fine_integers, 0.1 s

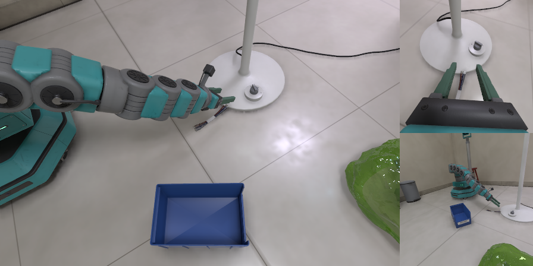R 294 735 102, -22 73 -65, 96 29 0, 48. Camera 706 447 716, -46 20 -86, 51 86 -8
29415,73529,10181,-14114,-19037,-6518,4806

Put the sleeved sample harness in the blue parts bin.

29248,71544,9760,-14001,-19135,-6269,4806
